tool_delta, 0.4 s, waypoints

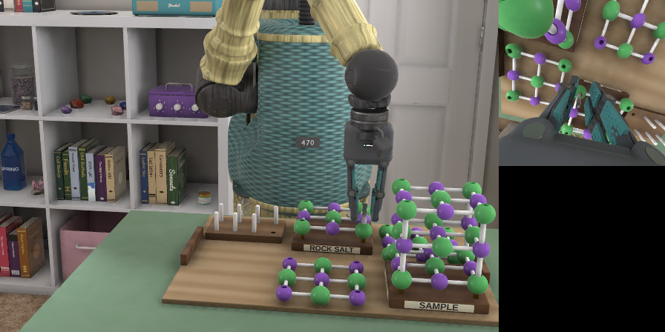R 203 390 1144, 0 100 0, -99 0 14, 22. Camera 490, 0 27 96, 100 -1 0

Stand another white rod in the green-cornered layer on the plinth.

R500500486500500500500
